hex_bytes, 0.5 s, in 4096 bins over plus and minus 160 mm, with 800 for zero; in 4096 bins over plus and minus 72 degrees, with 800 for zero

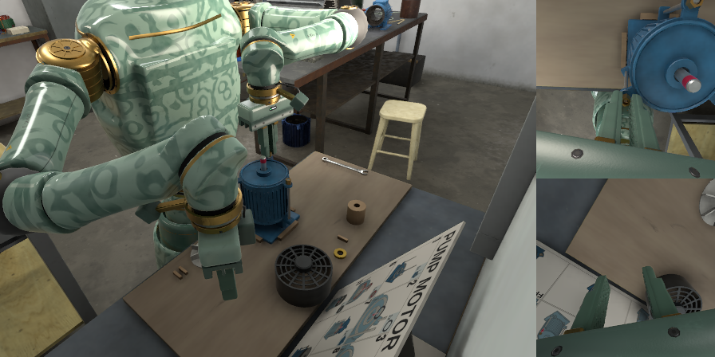R -80 401 316, 0 100 1, -17 -1 99, 39. L -20 384 649, 1 100 1, -78 1 -63, 10. Base. Camera 553, -3 58 81, 100 5 0

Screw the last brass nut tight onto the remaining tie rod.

800800800800800800A6180D7FD8027FC7F7E9BECA800800800
